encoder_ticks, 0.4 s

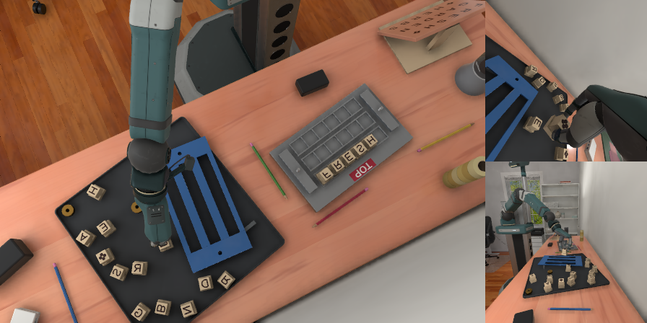R joints -55 57 68 13 -25, 487 609 897, 28 -5 -96, 26 96 3, 14, tips 16 25 125, 15 63 125, 6 43 73. Torso joints 637. Base. Camera 346 768 1849, -10 -22 -97, -90 44 0
1422,2700,2821,2200,1764,14,16,25,125,15,63,125,6,43,73,637,0,0,2048

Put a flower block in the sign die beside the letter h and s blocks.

1329,2588,2917,2235,1798,10,15,27,124,15,62,125,6,43,73,637,0,0,2048
